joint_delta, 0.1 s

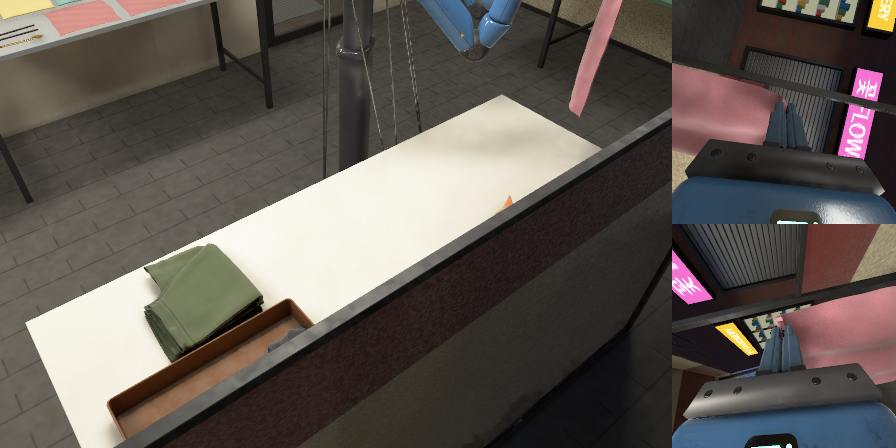R joints -12 34 133 -15 -87 -86, 636 -156 670, 98 -5 -17, -17 1 -98, 5. L joints -26 37 124 -22 -82 -83, 647 35 670, 98 -6 -17, 17 -1 99, 4. Torso joints 826. Base. Camera 388 -1895 1246, -21 69 -69, 96 29 0

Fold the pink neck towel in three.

R506498514506492498502 L489500507489495499497 B488492490
